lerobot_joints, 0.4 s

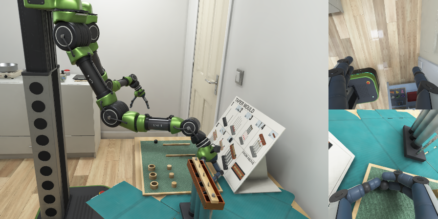R joints 26 25 70 -12 -52 124, 617 -610 844, -7 -74 -67, -94 -17 30, 7, tips 0 -13 129, 12 6 129, -12 15 131. L joints 54 16 77 38 -79 107, 441 594 750, 1 1 -100, 96 -28 1, 126, tips 0 75 145, 12 -74 147, -12 -74 147. Torso joints 600. Base. Camera 278 -1360 1407, 18 93 -33, 98 -17 5
{"right_j1.pos": 26.0, "right_j2.pos": 25.4, "right_j3.pos": 70.2, "right_j4.pos": -12.5, "right_j5.pos": -51.6, "right_j6.pos": 124.1, "right_grip.pos": 5, "right_thumb_x.pos": 0.0, "right_thumb_y.pos": -13.4, "right_thumb_z.pos": 128.9, "right_index_x.pos": 11.5, "right_index_y.pos": 5.8, "right_index_z.pos": 129.2, "right_middle_x.pos": -11.5, "right_middle_y.pos": 15.2, "right_middle_z.pos": 131.0, "left_j1.pos": 53.6, "left_j2.pos": 16.5, "left_j3.pos": 76.5, "left_j4.pos": 38.3, "left_j5.pos": -79.1, "left_j6.pos": 107.2, "left_grip.pos": 100, "left_thumb_x.pos": 0.0, "left_thumb_y.pos": 75.2, "left_thumb_z.pos": 145.4, "left_index_x.pos": 11.5, "left_index_y.pos": -74.1, "left_index_z.pos": 146.5, "left_middle_x.pos": -11.5, "left_middle_y.pos": -74.1, "left_middle_z.pos": 146.5, "t1.pos": 599.7, "forward.pos": 0.0, "left.pos": 0.0, "turn_left.pos": 0.0}

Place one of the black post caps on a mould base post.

{"right_j1.pos": 29.0, "right_j2.pos": 25.4, "right_j3.pos": 82.1, "right_j4.pos": -8.6, "right_j5.pos": -62.8, "right_j6.pos": 118.1, "right_grip.pos": 2, "right_thumb_x.pos": 0.0, "right_thumb_y.pos": -12.2, "right_thumb_z.pos": 128.5, "right_index_x.pos": 11.5, "right_index_y.pos": 5.8, "right_index_z.pos": 129.4, "right_middle_x.pos": -11.5, "right_middle_y.pos": 11.3, "right_middle_z.pos": 129.5, "left_j1.pos": 53.6, "left_j2.pos": 16.5, "left_j3.pos": 76.6, "left_j4.pos": 38.3, "left_j5.pos": -79.1, "left_j6.pos": 107.2, "left_grip.pos": 100, "left_thumb_x.pos": 0.0, "left_thumb_y.pos": 75.2, "left_thumb_z.pos": 145.4, "left_index_x.pos": 11.5, "left_index_y.pos": -74.1, "left_index_z.pos": 146.5, "left_middle_x.pos": -11.5, "left_middle_y.pos": -74.1, "left_middle_z.pos": 146.5, "t1.pos": 599.7, "forward.pos": 0.0, "left.pos": 0.0, "turn_left.pos": 0.0}
